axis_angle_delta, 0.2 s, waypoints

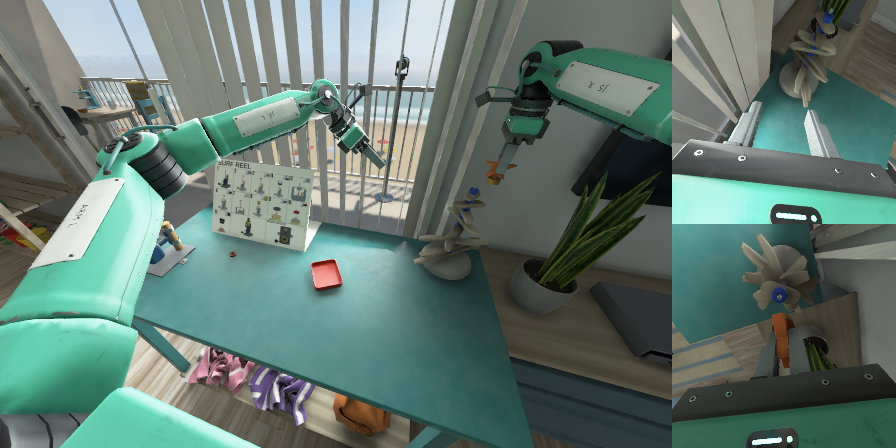R 789 -209 368, 0 0 -100, 99 -14 0, 12. L 766 95 364, 27 -66 -70, -93 -38 0, 52. Base. Head 17 36. Camera 167 26 599, 75 24 -61, 29 -96 -1

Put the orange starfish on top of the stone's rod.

right position: 0.3 2.0 -0.3; rotation: -0.56 -0.21 0.80 0.2; gripper: 0.0
left position: 0.0 0.0 0.1; rotation: 0.70 -0.71 0.11 0.4
base: 0.0 0.1 0.0
